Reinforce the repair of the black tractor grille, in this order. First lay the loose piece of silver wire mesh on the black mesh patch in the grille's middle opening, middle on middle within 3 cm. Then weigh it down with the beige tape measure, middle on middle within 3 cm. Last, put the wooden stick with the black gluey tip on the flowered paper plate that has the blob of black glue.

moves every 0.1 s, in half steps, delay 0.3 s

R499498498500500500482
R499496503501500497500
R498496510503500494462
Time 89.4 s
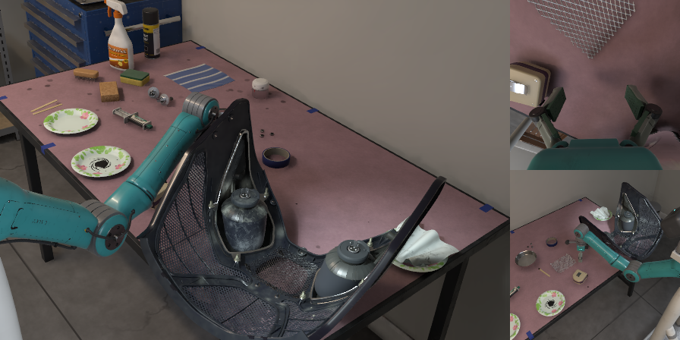C533 R474745597503600506599497490096

R499496523506500486500
R500496538509500477468
R501496554508500469500
R500498565507500458500
R500498570504500451500
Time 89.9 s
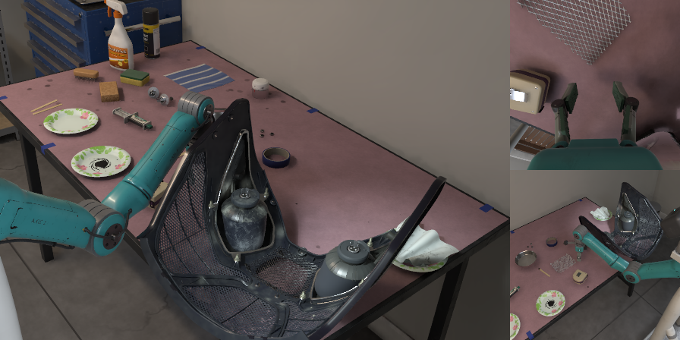C533 R474744603514599510599488490048

R502500569499502451500
R503502562493504452500
R504504550488504455500
R503504537484504461500
R503504523484504470500
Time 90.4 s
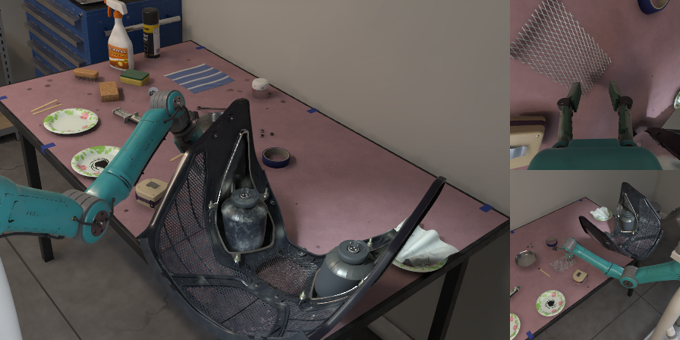C533 R475745621552585509585449489048

R502502512487502480500
R502500504489502488500
R500496500495502494500
hold
hold
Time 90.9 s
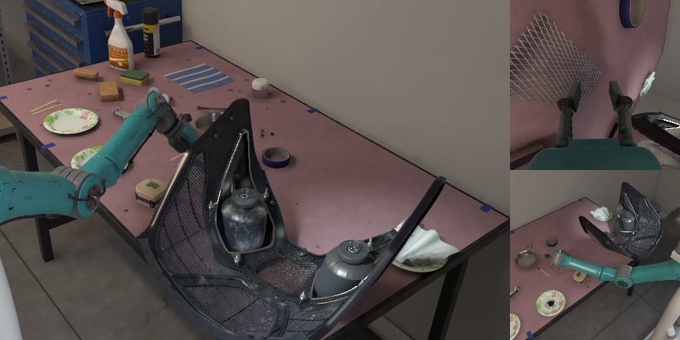C533 R476747627571571497570429495048

hold
hold
hold
R500496496
R502494495
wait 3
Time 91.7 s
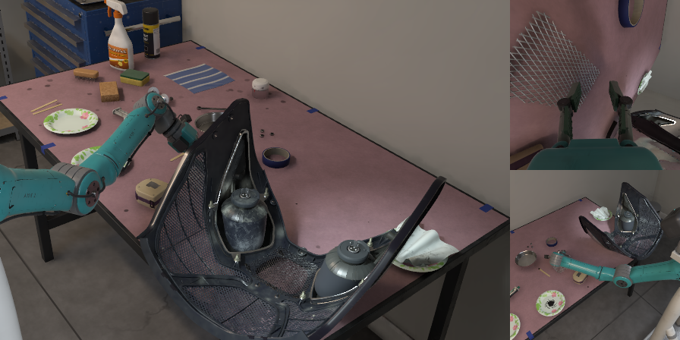C533 R476747627572569495569428496048

R498504501500498500500
R498514505
R499524507500498500500
R498530505501498502500
R499526503
R499516498500498500500
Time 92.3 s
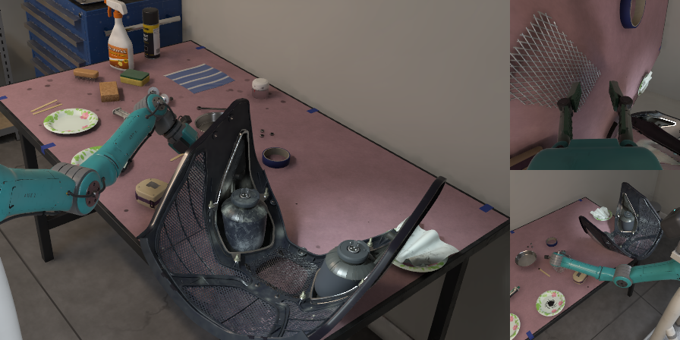C533 R476749628572569496569428496048

R502506490500496500500
R505504479500494500500
R513500464501488497500
R516498449500482496500
R519500432500478496500
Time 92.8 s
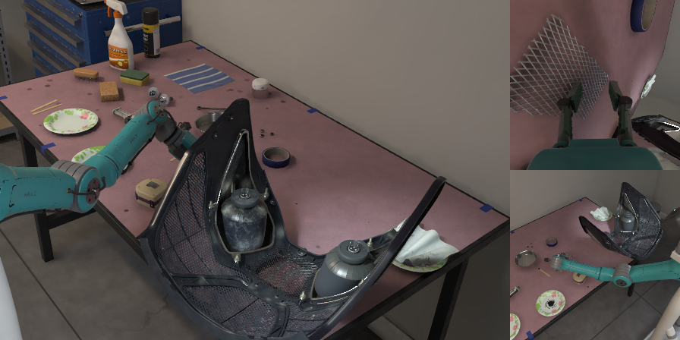C533 R476754629572570498570428498047

R521500419502474495500
R517498412502470495500
R510498411499468494500
R501500411499468494500
R495500412502468495500
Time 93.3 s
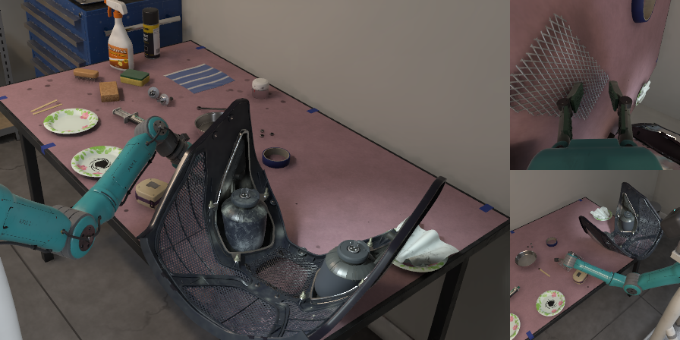C533 R481754612573567513566426511047

R484498413503468496500
R474498415501468497500
R465500419501468497500
R458500423501468497500
R450500427499468498500
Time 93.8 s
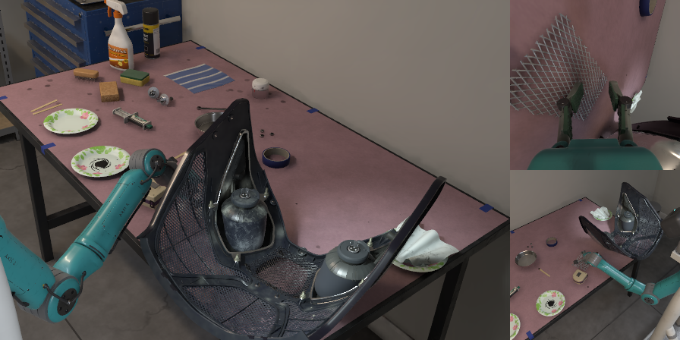C533 R480754591569564534558424528047

R444500432500468500500
R436498438500468500500
R431498441498466501500
R429500447498464501500
R430500453498466501500
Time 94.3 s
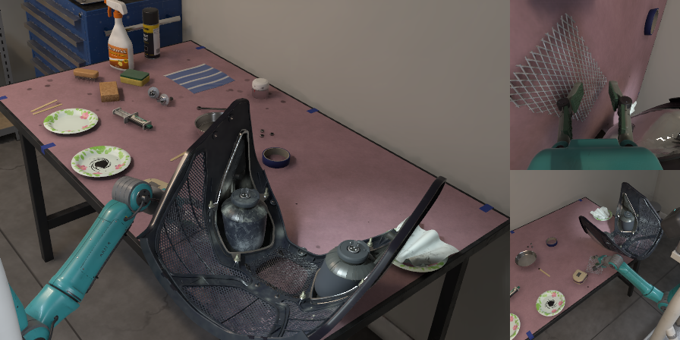C533 R468754571556563553546423543047

R437500461498470501500
R448498469498474501500
R464498478498480501500
R477500487498488501500
hold
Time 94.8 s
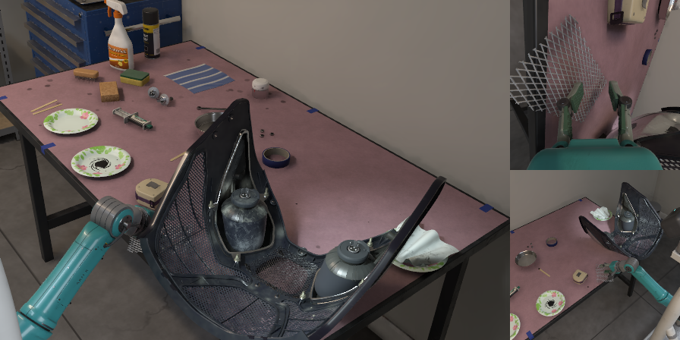C533 R450754558538564567531423556047

hold
R497498499
hold
hold
R499492498
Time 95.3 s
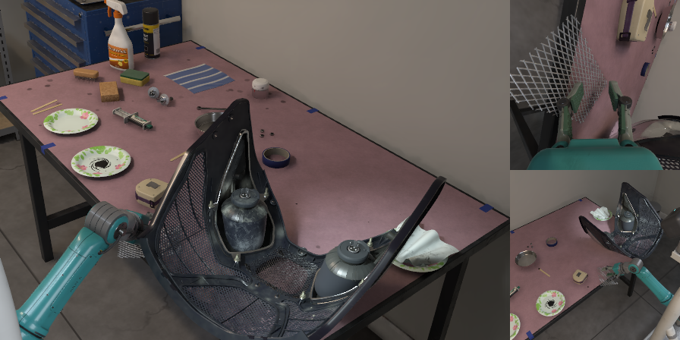C533 R444754555531565569526424560047

R499482498
R496472497500504500500
R492468497500508500500
R482474496502516499500
R475486495504526498500
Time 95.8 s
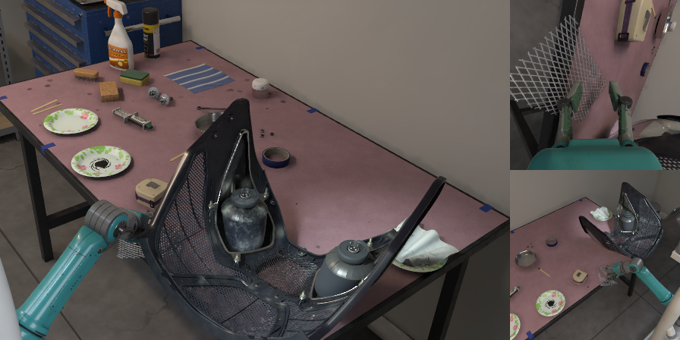C533 R444753555531565569526424560048

R472494494503532496500
R469498493503534496500
R467498493503534496500
R467498493503534496500
R469498493503534496500
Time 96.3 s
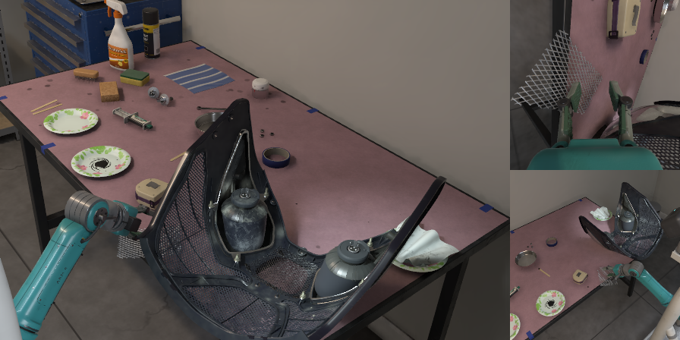C533 R439748554544564563536423553048

R469500493502534499500
R469500492502536499500
R467500493503536496500
R467500493503534496500
R469500492501534497500
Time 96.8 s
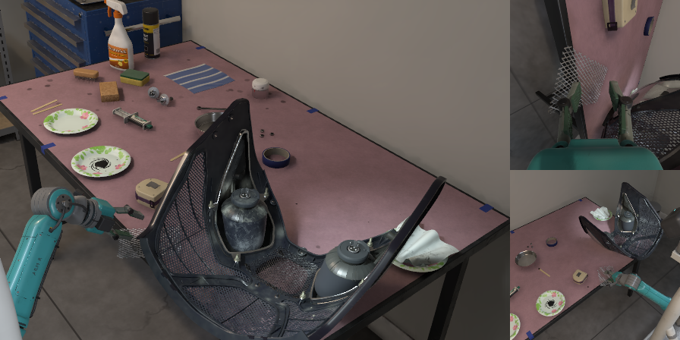C533 R431748553564561547548421537048

R471502492501532497500
R472508494502528499500
R482522496502520499500
R492534497500512500500
R502538499500506500500
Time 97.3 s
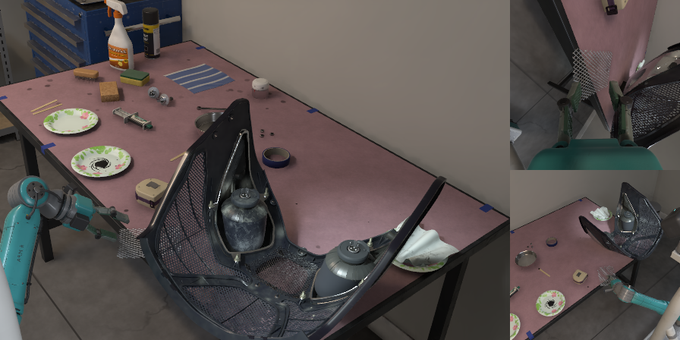C533 R421749551578558523555418516048

R510536502
R520528503
R524518503
R519508501
R512504501
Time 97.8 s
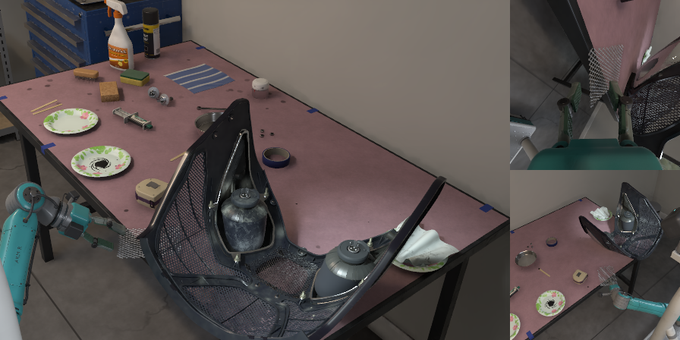C533 R421758551581557516556418511048

R506500499
R502498499
hold
R499498498500500500460
R499498498500500500460
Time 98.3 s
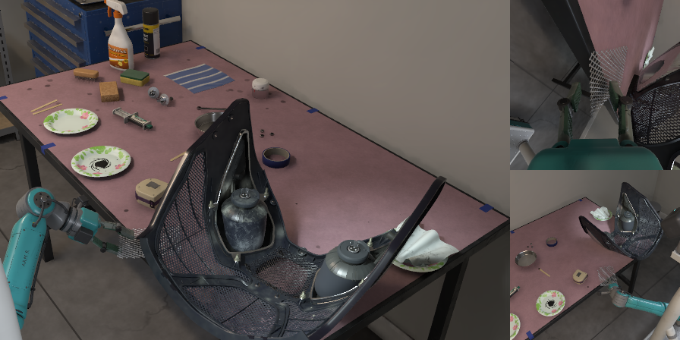C533 R425761552580557516556418511048

R499496498500500500460
hold
R499498498500500500463
hold
hold
hold
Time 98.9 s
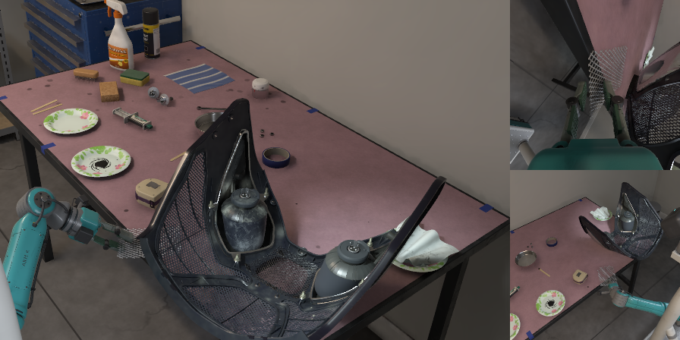C533 R426761551580557516556418511019

hold
hold
hold
hold
R500496500
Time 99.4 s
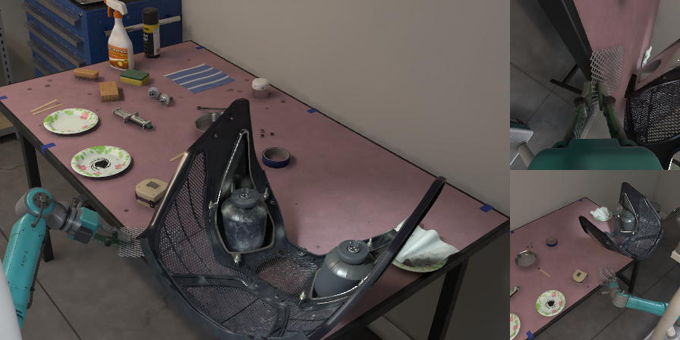C533 R426760551582555517554417510009

R504482500
R510462502
R515442503
R521420505
R519406506497498506500
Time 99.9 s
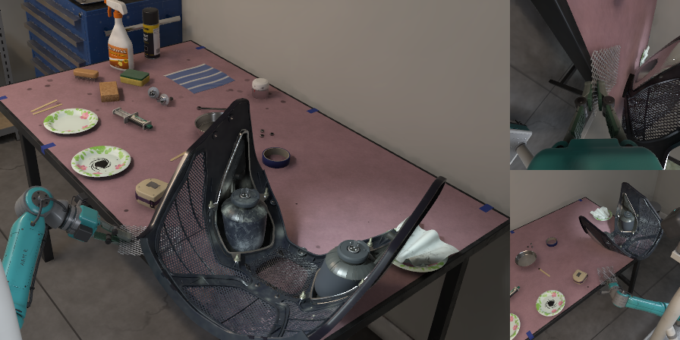C533 R426756552582555517554416510006

R511396512498496505500
R502394517500494500500
R491394521501492497500
R482396525503488496500
R477396530504486498500
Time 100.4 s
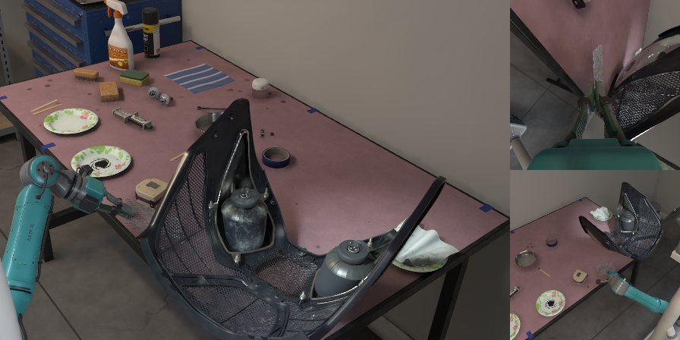C533 R430736554580558518557418512001

R477396530503486496500
R481396528504484495500
R485394524504484495500
R497394520505486493500
R509394513504486491500
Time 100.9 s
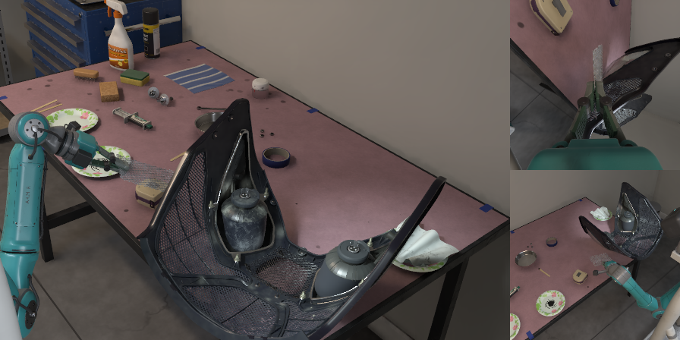C533 R426707561578556528553417517000

R525398505506488490500
R540404495506490490500
R557418484505492488500
R570432475505494488500
R581448465504496491500
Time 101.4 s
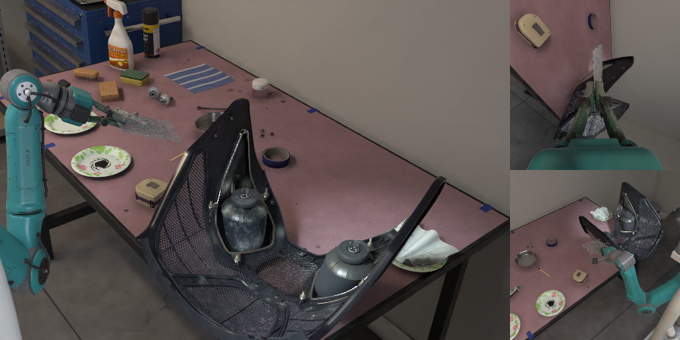C533 R427679566577550541545413520000

R588464456502496495500
R590480451500496496500
R590494448498498496500
R589508445497496499500
R588518443496494502500
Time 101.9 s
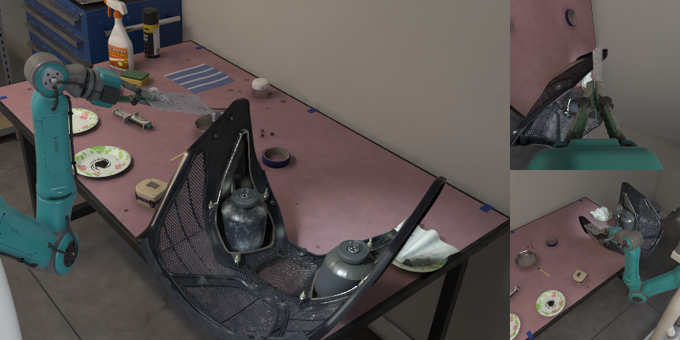C533 R447663559578542547537409520000

R585528442495494503500
R582536441493494504500
R578544441494492505500
R571552442494492505500
R567556443492490506500
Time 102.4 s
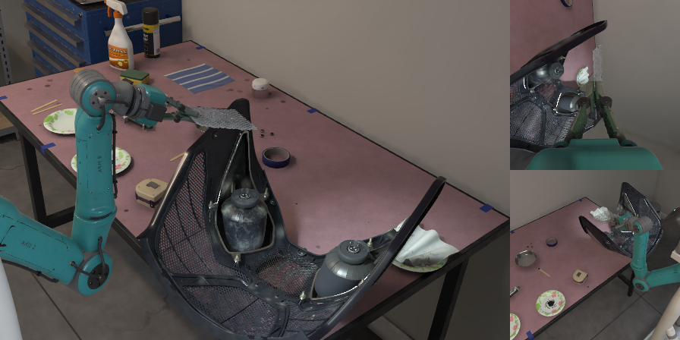C533 R474667543575545549537411526000

R563562444492490506500
R560568446494488505500
R557572450496488505500
R554576452496488505500
R550580454496486505500
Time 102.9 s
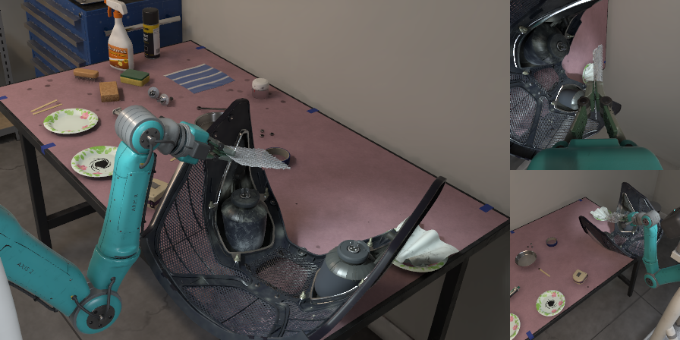C533 R492682529568552552539415535000

R545584456497484504500
R540586461500484504500
R536590465500484504500
R532590470499484503500
R526580477501484502500
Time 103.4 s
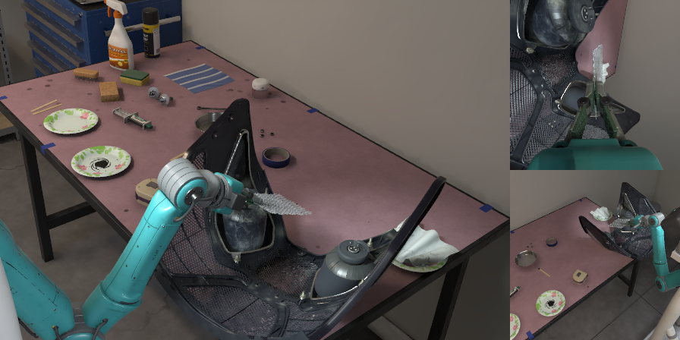C533 R507704516558557558538418543000

R519566484501486502500
R510546488501490502500
R503526494500494500500
R503510496
hold
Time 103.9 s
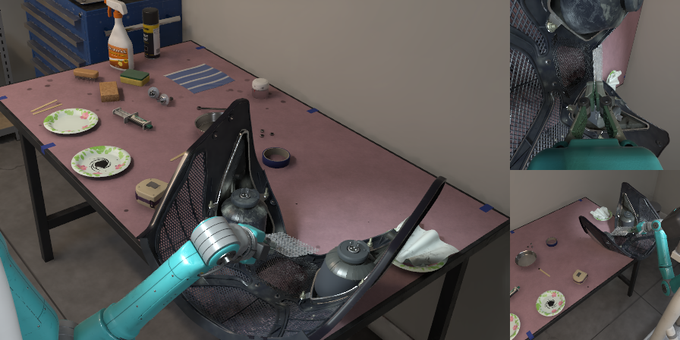C533 R515727509546559567533419548000

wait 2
R497498499
hold
R496498502
R495498503
hold
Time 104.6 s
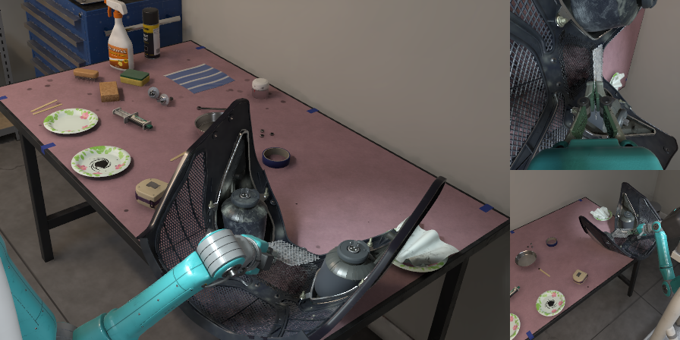C533 R516731509544559568532419549000

hold
R497504499
R496510500
R496512500
R496512500500498500528
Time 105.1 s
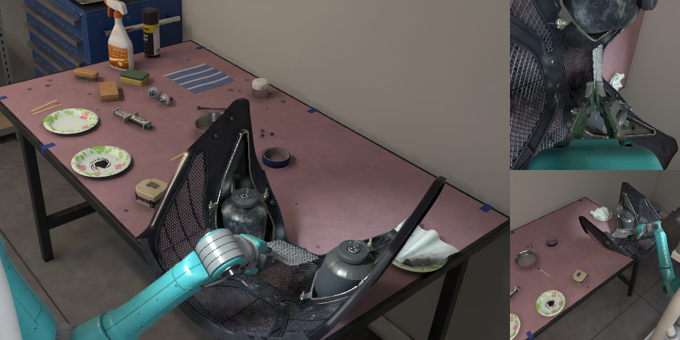C533 R515731509544559568532419549000

hold
hold
R497498499
hold
hold
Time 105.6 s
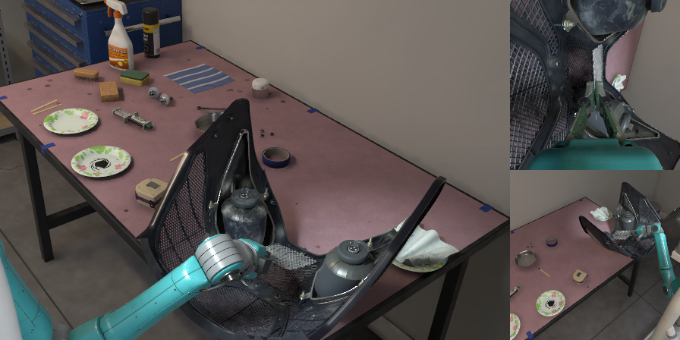C533 R515734509544559568532419550005

R500498500
R501504502498500501500
R502512504496500502500
R503526505493500504500
R504536507490500507500
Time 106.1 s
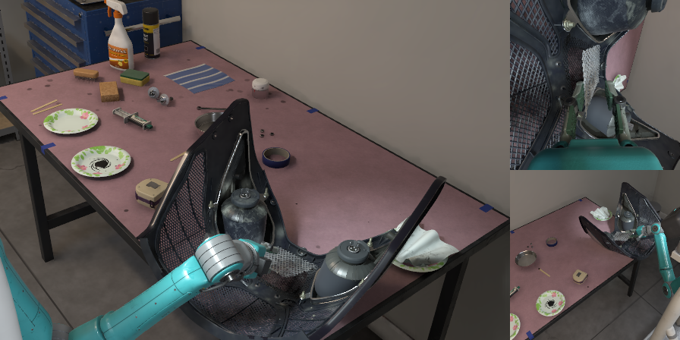C533 R515735510544559568532419550034

R503540505487500509500
R500540500484502508500
R495534494483502511500
R489526488485500510500
R484514481489500506500
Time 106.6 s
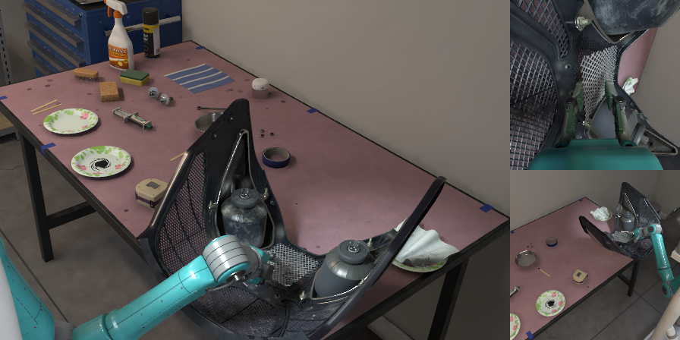C533 R516744511540567562536426557034

R482506478493500504500
R482500478
R483498480498500501500
R487498484
R492498489
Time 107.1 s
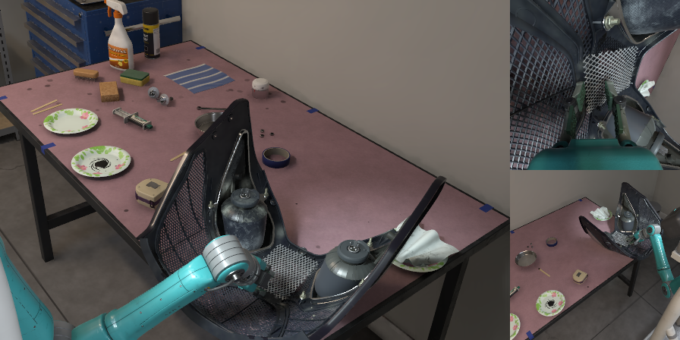C533 R513749507536576555541435564034

hold
hold
hold
hold
R495488496
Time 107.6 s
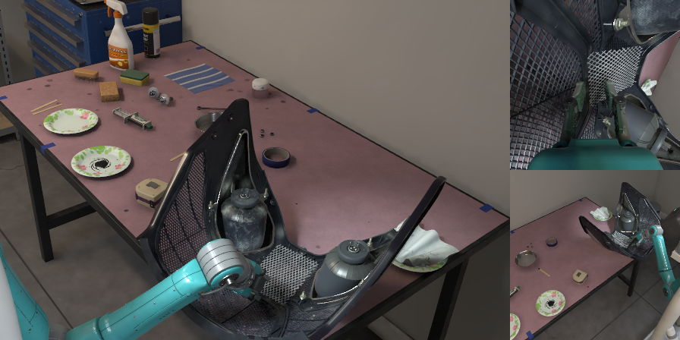C533 R510750504535576554541435564034

R493478495502500499516
R490460494504498495500
R487442498507498492540
R480426506504496487540
R472418519501494481540
R463416533498492479540
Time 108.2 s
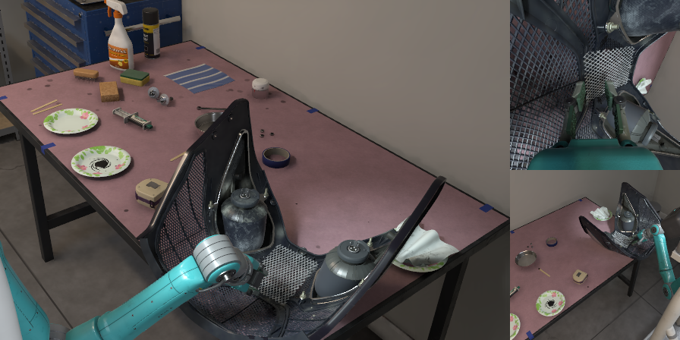C533 R509743503537574556540433563034

R457420543492490477539
R452424550490488476500
R447428555487488475500
R445430555487490475500
R441432556487490475500
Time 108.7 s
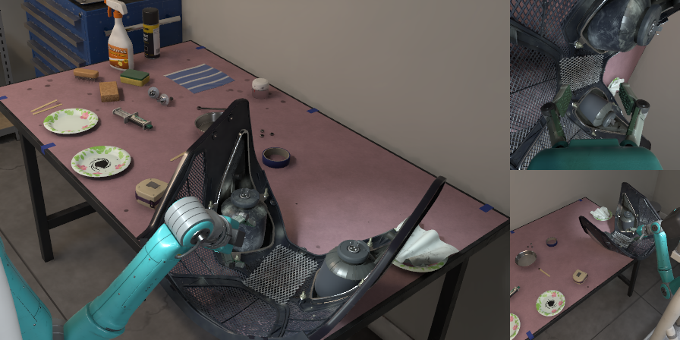C533 R500722511546568557522429567086

R439436556485490476500
R437440557484488477500
R436444558484488477500
R431450558482488478500
R428456560482486478500
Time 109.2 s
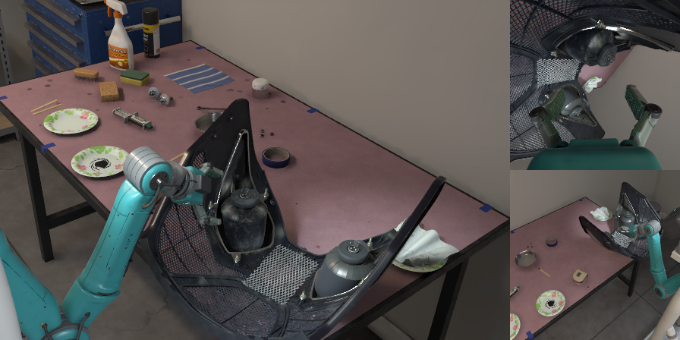C533 R484704527556564553499437578096

R425464559482484478500
R423474560480480479500
R422486563478478480500
R425502564479476482500
R429518562480474483500
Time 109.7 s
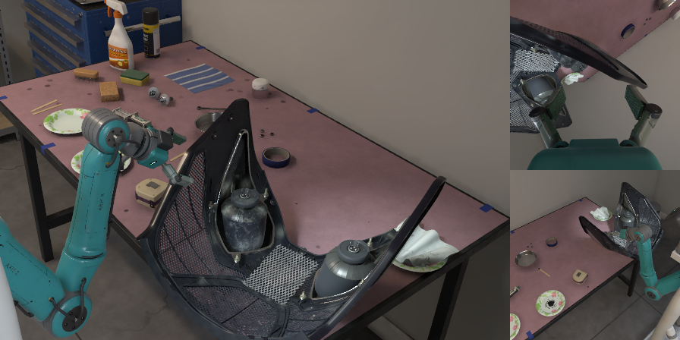C533 R465692544563560550476454586096

R435536561482470487500
R439552561484468490500
R449564558485468492500
R458572558486466494500
R468578555487466498500
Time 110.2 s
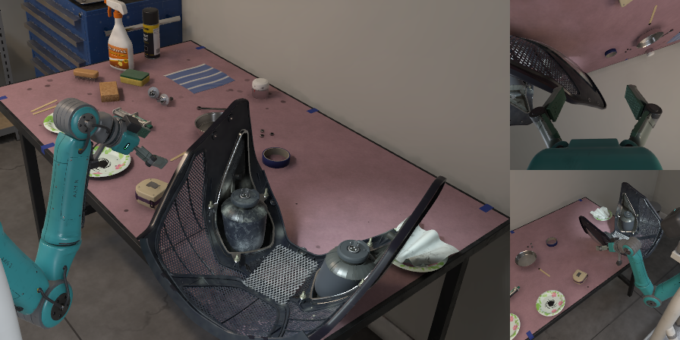C533 R446697562560560553449477583096

R473584552488468499500
R479586551488470499500
R484586551490470498500
R488586551488472499500
R493584547488474499500
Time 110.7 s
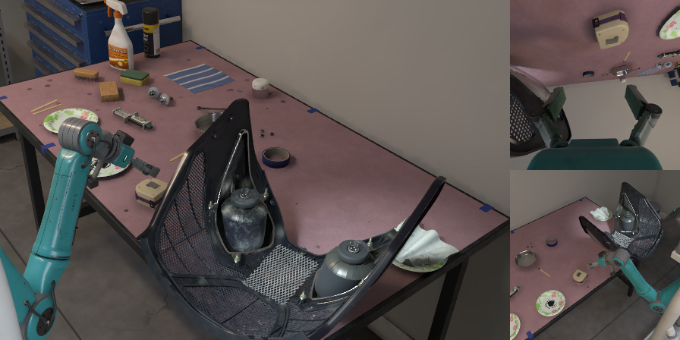C533 R436719578545566560426491566096

R496572540488476499500
R496560531490482498500
R498540522493488499500
R499522512496492500500
R500508504
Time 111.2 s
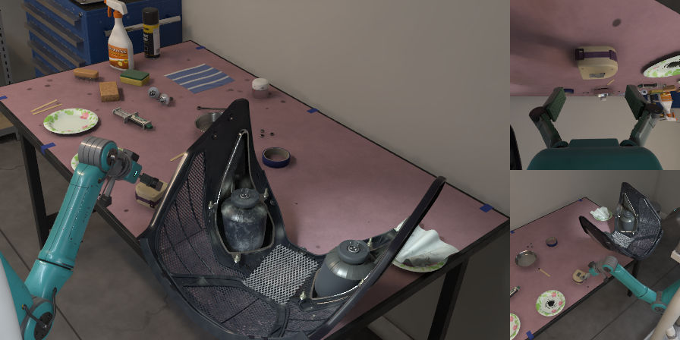C533 R434741591532573561412499547096

hold
hold
hold
hold
hold
R501496497
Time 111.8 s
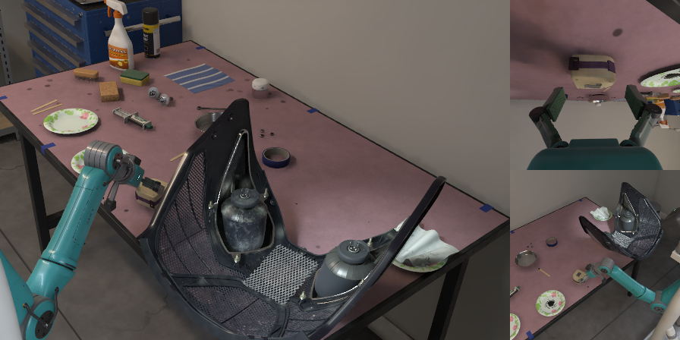C533 R434746594529574560410500543096

R503496496
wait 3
R497500499500504500500
R496502502500508500500
R496506505500510500500
R497510508500512500500
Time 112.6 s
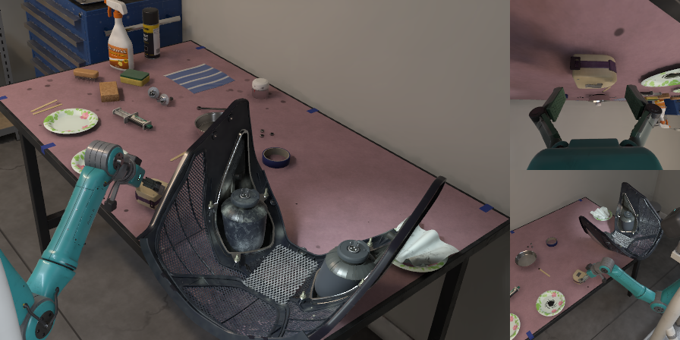C533 R434746594529574560410500543096

R502518512500512500500
R506526515500510500500
R507526514
R506522512
R506514508
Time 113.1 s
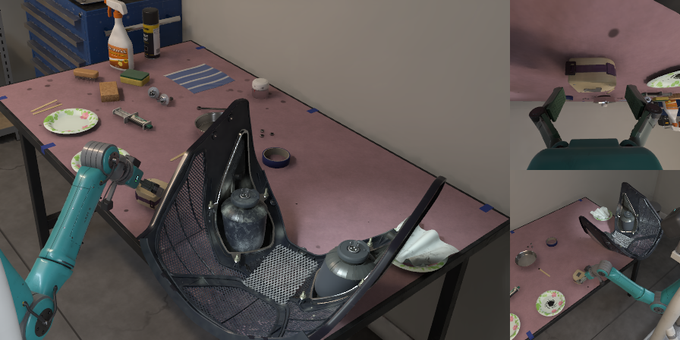C533 R434749596534574557414500551096

R503508505
R501502502
hold
hold
R499498498500500500460
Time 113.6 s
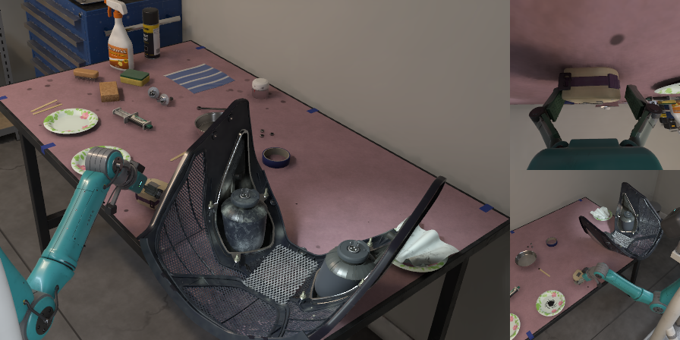C533 R436755599536575556415500553096

R499498498500500500460
R499496498500500500460
R499496498502500499460
R499498498502500499460
R499498498500500500490
R499498498500500500490
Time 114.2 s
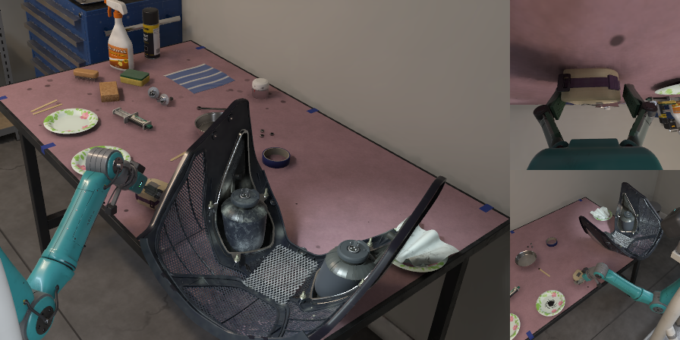C533 R436755599536575556415500553083

R499498498500500500490
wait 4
R499488498
R500474496502500499500
R503450489504500498500
R503428480505500497500
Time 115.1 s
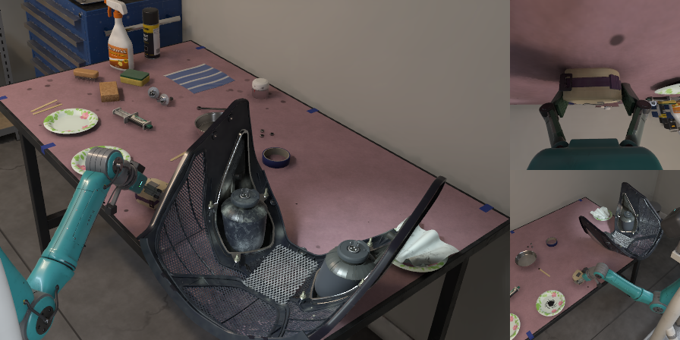C533 R436755599536575556415500553081

R506410472507500496500
R509400466506502495500
R513396460506502495500
R513394455508500494500
R514394454508500494500
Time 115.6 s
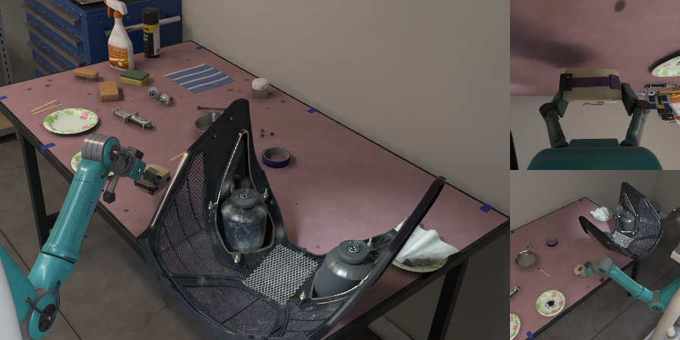C533 R437739595537572559415500553081

R517396451506500495500
R519400450508500494500
R522402448508502494500
R527404443508502494500
R532408440510500493500
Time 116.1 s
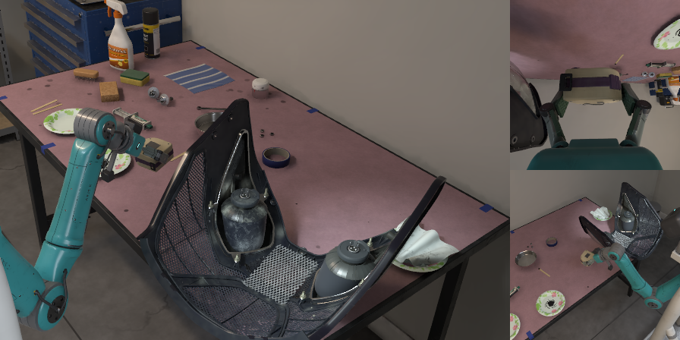C533 R441711583540566564415501553081

R539414437510500493500
R548424432511502494500
R555438428509502495500
R563454426506502495500
R572474426
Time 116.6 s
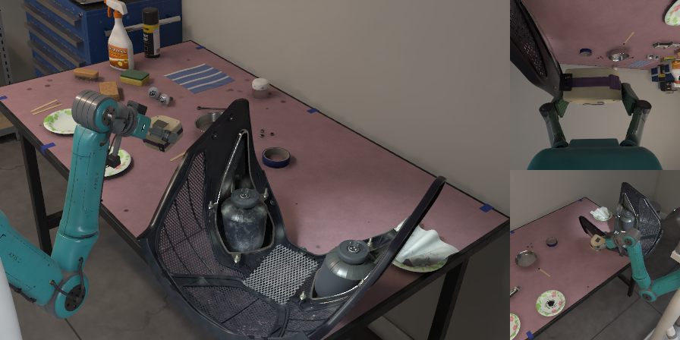C533 R450688567544558569416501554081

R576492429502502499500
R578510432500502500500
R579526436498502501500
R578542441496502505500
R575552445496502505500
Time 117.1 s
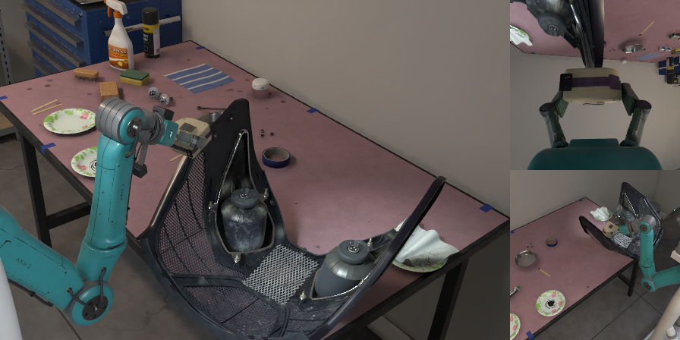C533 R468681547546554570416501554081

R572558451495502503500
R570566457493502504500
R568572462493502504500
R567574465495502503500
R563576469496502502500
